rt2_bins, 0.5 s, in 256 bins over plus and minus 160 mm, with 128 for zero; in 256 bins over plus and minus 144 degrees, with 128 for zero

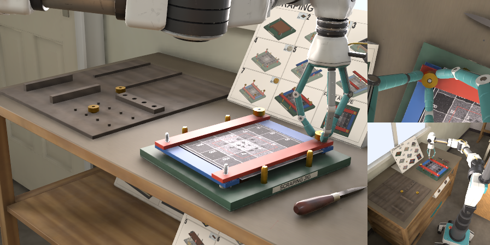R 555 -645 63, 0 1 -100, -86 50 0, 24, tips 0 -17 200, 18 10 200, -15 10 200. Base. Camera -529 -984 508, 80 49 -36, 52 -85 0

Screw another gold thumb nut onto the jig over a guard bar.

0 129 128 128 128 128 73 246 128 137 124 115 121 124 140 122 124 128 128 128
